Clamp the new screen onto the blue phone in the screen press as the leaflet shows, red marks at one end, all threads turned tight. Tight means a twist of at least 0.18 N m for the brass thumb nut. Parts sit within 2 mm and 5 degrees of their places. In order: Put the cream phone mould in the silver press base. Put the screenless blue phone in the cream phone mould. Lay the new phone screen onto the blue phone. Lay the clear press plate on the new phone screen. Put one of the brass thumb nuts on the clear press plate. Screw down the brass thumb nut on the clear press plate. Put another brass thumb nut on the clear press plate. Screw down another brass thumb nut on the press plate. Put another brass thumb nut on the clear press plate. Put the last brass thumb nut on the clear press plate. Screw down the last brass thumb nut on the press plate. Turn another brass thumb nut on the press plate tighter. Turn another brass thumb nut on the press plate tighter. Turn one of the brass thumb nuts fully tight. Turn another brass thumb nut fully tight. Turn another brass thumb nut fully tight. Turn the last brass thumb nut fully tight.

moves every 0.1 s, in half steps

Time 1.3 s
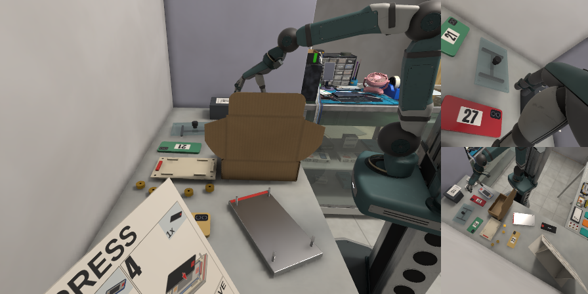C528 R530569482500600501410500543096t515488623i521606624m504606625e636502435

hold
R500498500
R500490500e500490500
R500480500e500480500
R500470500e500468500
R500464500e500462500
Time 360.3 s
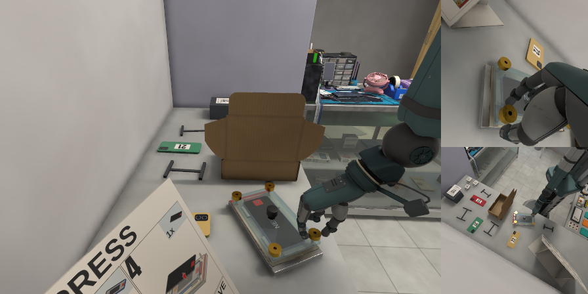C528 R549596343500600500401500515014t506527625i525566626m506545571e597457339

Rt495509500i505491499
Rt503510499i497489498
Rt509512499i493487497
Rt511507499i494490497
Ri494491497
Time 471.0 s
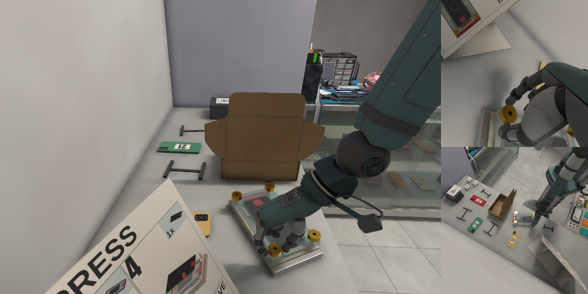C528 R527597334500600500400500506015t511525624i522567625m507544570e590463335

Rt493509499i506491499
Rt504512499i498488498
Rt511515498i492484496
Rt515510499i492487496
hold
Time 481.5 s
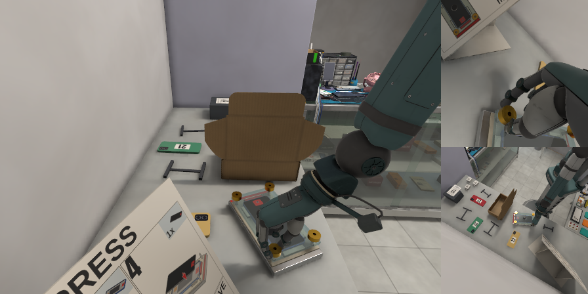C528 R527597334500600500400500506002t505534625i528558626m507544570e590463335

hold
Ri495488495
hold
hold
Rt509515496i495485494
Rt505510498i497490496
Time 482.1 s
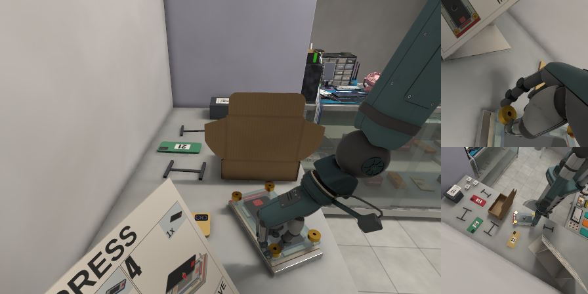C528 R527597334500600500400500506002t505534624i528558626m507544570e590463335

Rt498502499i501499499
Rt495497499i503503499
Rt498495500i501504500
Rt504493500i496506500
Rt510493500i490506500
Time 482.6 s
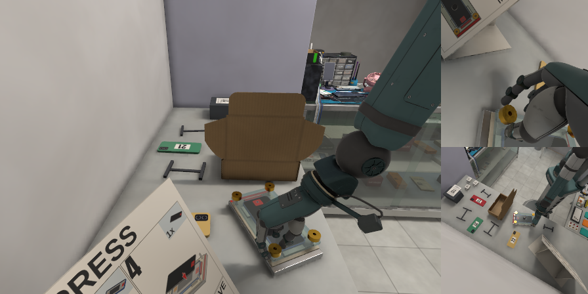C528 R527597334500600500400500506010t504529624i527564625m507544570e590463335

Rt512495500i488505500
Rt499501500i501500500
Rt502500501i497501501m500500503
Rt503500500i496502500m499500504
Rt506501500i492503500
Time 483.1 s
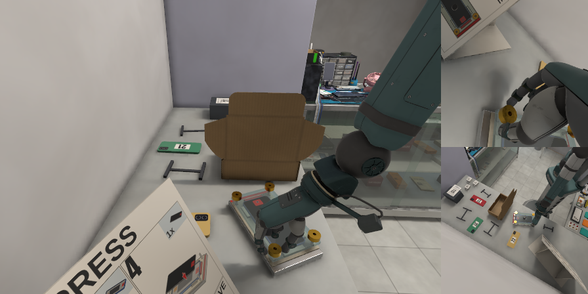C528 R527597334500600500400500506014t513526624i518568626m506544573e590463335

Rt504507500i496496500
Rt502505500i499496500m500500501
Rt501500500i500494500
Ri500495500
Rt501508498i501493498m500500499
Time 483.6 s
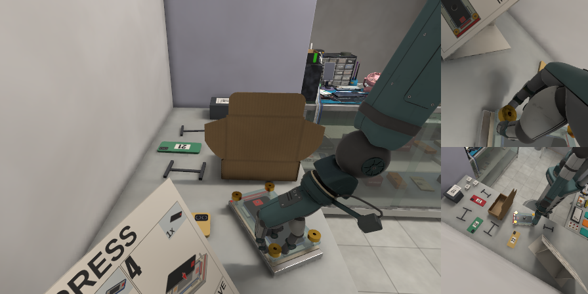C528 R527597334500600500400500506011t515527625i515564626m506544574e590463335

Rt501515496i501488496m500500497
Rt501520494i502485494
Ri502485495m500500497
Rt502517495m500500497
Rm500500497
Rm500500497
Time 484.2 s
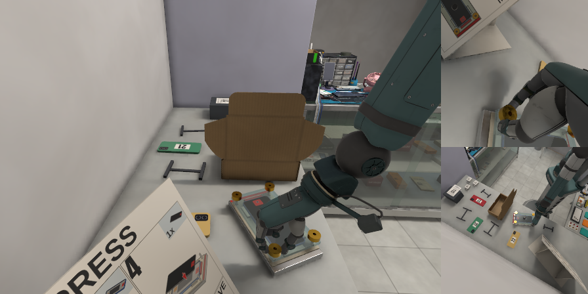C528 R527597334500600500400500506009t515530624i515563625m506544570e590463335

hold
Rt501517495m500500497
hold
hold
Rm500500497
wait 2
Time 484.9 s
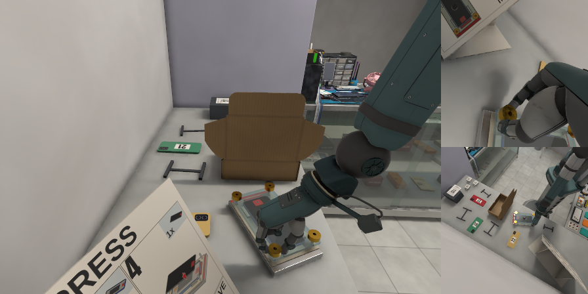C528 R527597334500600500400500506009t515530624i515563625m506544564e590463335

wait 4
Rt501514496i502487496m500500501
Rt500500499i500500499m500500502
Rt499495500i500505500m500500503
Rt495496500i504504500m500500503
Rt490500500i510500500
Rt486505500i513495500m500500502
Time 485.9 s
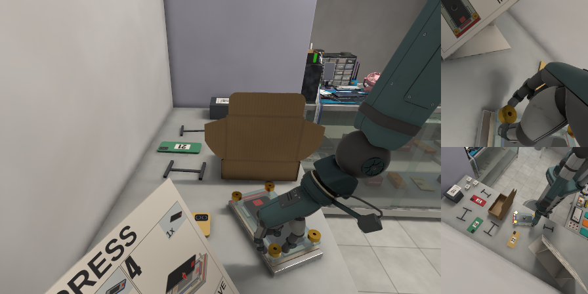C528 R527597334500600500400500506014t510526624i519567625m506544567e590463335

Rt488507500i512493500
Rt496509500i505492500m500500502
Rt505513499i497488497
Rt512516498i492484495
Rt514510499i493487496m500500501
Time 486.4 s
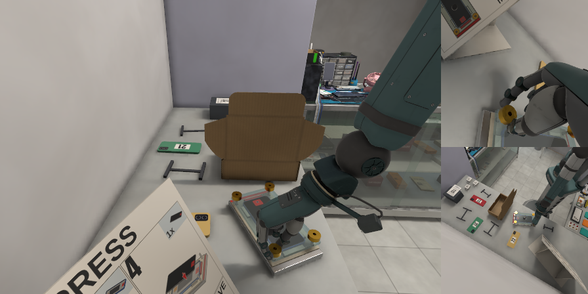C528 R527597334500600500400500506000t502536624i528558625m506544569e590463335

Ri494488496
Rt514510498i494488495
Rt513511497
Rt513512496i493487494
Rt514514495
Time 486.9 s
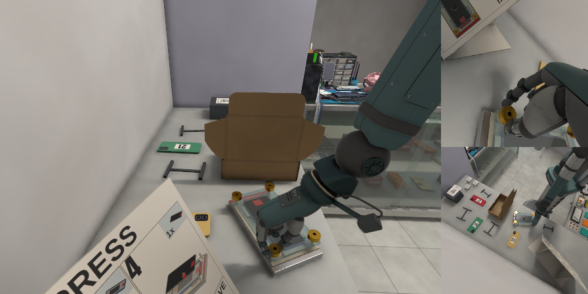C528 R527597334500600500400500506004t506533625i525560626m506544570e590463335

Ri494486494
Rt512517494m500500501
Rt511518494i498484494
Rt504500499i497501499
Rt502498500i498503500
